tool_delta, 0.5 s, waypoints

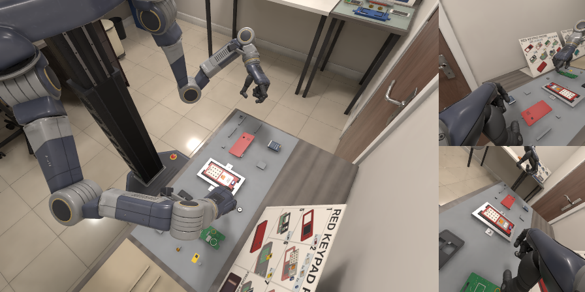R -16 675 230, 3 100 -3, 59 0 81, 34, tips 16 13 110, 15 80 111, 6 43 74, -10 40 66, -21 39 60. L 112 599 625, -25 85 -47, -67 20 71, 27, tips 16 -18 107, 16 -76 107, 6 -43 74, -10 -41 66, -21 -40 60. Base. Camera 736, -1 82 57, 100 2 0

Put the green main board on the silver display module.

R492434534500496499501t500500500i500501500m500500500r500500500l500500500 L500500500500500500501t500500500i500500500m500500500l500500499 B500500500
